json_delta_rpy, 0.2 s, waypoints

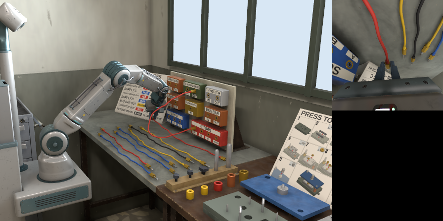R 656 225 67, 7 53 -85, -99 13 0, 15. Base. Camera -266 -1459 611, 50 83 -25, 86 -51 0

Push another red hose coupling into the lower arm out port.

{"arm": {"position": {"x": -30.7, "y": -10.5, "z": 11.7}, "rotation": {"roll": -0.4, "pitch": 0.1, "yaw": -17.3}, "grip": 0.00}, "base": {"forward": -0.1, "left": 0.0, "turn_left": 0.0}}
